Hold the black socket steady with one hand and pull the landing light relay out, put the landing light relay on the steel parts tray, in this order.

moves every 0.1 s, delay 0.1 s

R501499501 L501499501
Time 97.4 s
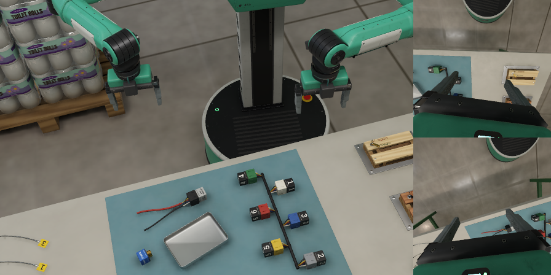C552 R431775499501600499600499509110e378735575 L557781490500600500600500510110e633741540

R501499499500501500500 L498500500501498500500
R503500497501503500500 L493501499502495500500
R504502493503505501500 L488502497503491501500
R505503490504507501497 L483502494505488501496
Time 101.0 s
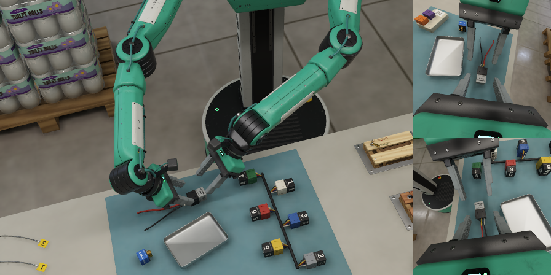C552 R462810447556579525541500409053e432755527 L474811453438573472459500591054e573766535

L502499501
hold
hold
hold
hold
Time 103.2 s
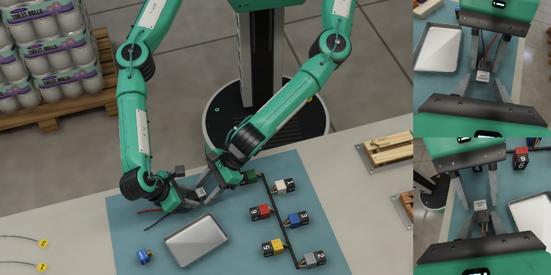C552 R465823451556579526542500409040e430761528 L473824452438573472458500591054e568772538

hold
R501498502500500501460 L501498502500500500460
L501498502500500500460
R501498502500500500500 L501498502500500500460
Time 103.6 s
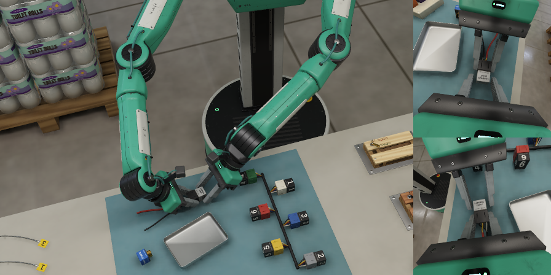C552 R465823450556579526542500409029e431761528 L473824453438573472458500591027e567772538

hold
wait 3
R501498503
R502497504
R502497505
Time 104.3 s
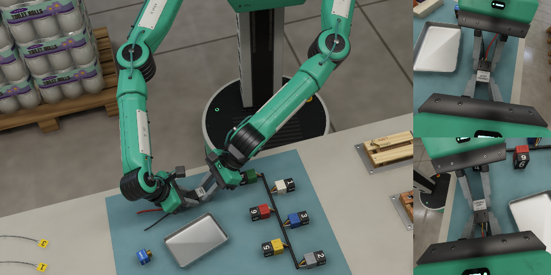C552 R465823451556579526541500409029e430761529 L473824453438573472459500591027e568772538

hold
hold
hold
R501497503500499500500 L507499503500501500500
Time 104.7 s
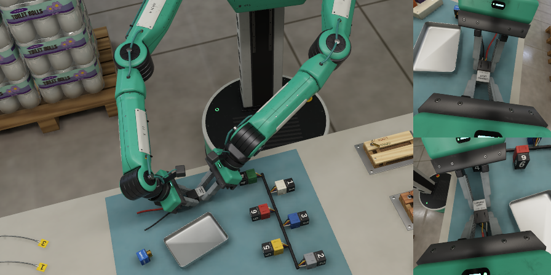C552 R465823451556579525541500409029e429761529 L473824453438573472459500591027e568772538

R499496501500499501500 L511498506501502499500
R496496500499499502500 L513497507501497498500
R492497498498500503500 L513498508501493497500
L513499507501500498500
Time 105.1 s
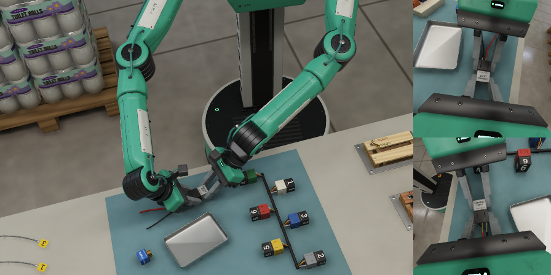C552 R467822451555579527544500410029e430761528 L475823454440574469455500589027e573772537

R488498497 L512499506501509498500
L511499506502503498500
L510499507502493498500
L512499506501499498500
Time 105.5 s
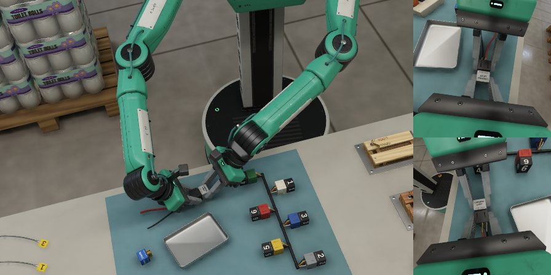C552 R467822452555579527544501410029e430761528 L475823454440574469455500589027e573772537

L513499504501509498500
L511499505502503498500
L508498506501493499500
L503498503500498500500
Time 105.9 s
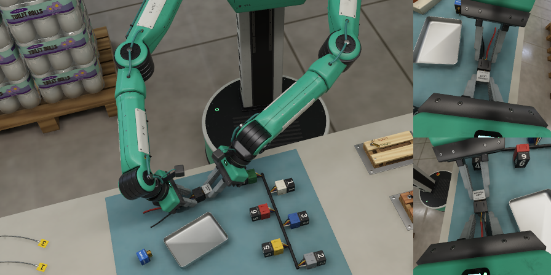C552 R464822450554580525542500409031e430760528 L478824455441575471456500590027e576772536

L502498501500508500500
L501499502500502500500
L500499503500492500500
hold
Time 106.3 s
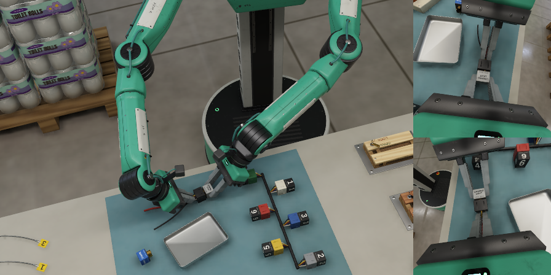C552 R464822450554580525542500409004e430760528 L478824455441575471456500590027e577772536

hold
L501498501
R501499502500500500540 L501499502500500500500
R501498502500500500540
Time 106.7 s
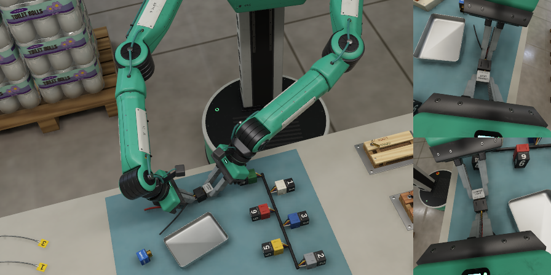C552 R464822450554580525542500409010e430760528 L478824455441575471455499589027e577772536

R501498503500500500536
hold
hold
R503499503 L499498501499501501500
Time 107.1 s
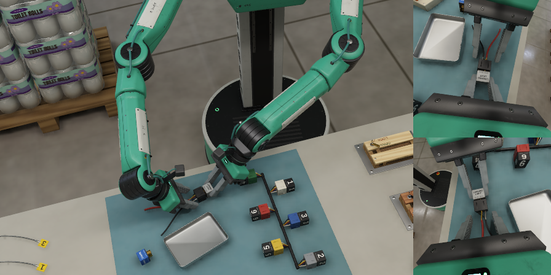C552 R464822450554580525542500409046e430760528 L478824455441575471455499589027e577772536

R506500504 L497499499
R508500506 L496499499499502502500
R509500506500500499496 L495499499499503502500
R507499505
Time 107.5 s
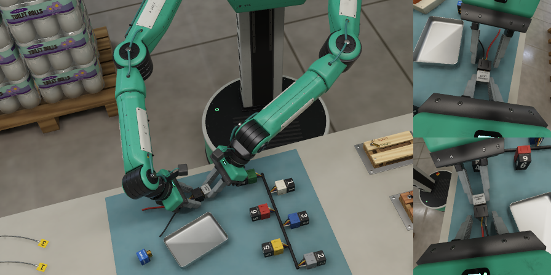C552 R467823452555580525542500409042e428761529 L476824454438574472458499591027e574772537

R505499504 L499498501499501501500
R503499503 L501498501
hold
hold
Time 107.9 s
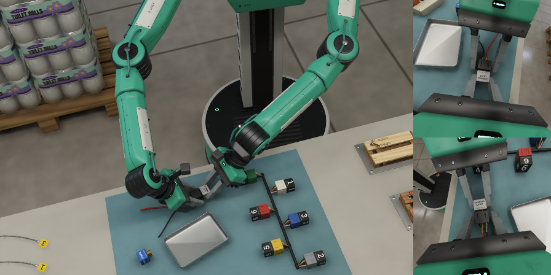C552 R468823452555580525542500409042e428761529 L476824454438573472458500591027e573773537

R501498502500500500460
R501498502500500500460
R501498502500500500470
hold
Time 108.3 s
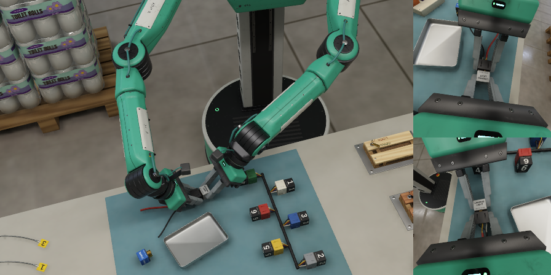C552 R468823452555580525542500409029e428761529 L476824454438573472458500591027e573773537

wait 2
R499498502500500501500 L505498504500502499500
R498498501499500502500 L509497505500503499500
R495498500 L511497507501498498500
R492498498 L512498508501493498500
L512498506501500498500
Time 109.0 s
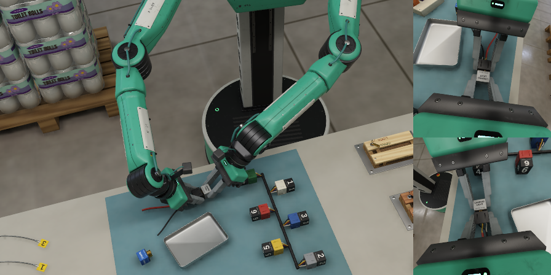C552 R469822453555580526544500410029e428761529 L477823455439574471457500590027e577772536

R490499497498502503500 L512499505501509499500
L510499505501503499500
R488498496 L509499506501493499500
R489498496498502503500 L510498506501499498500
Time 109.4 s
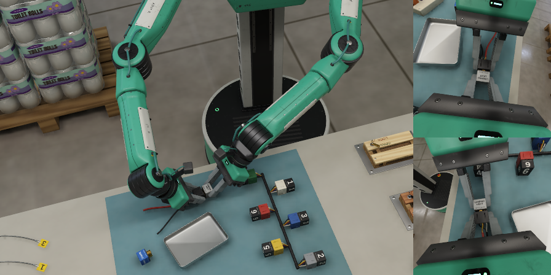C552 R469822453554579527544500410029e428761529 L477824455439573471457500590027e578772536

L511498504501509498500
L510499505501502499500
L509499506501492499500
L510498506501499498500
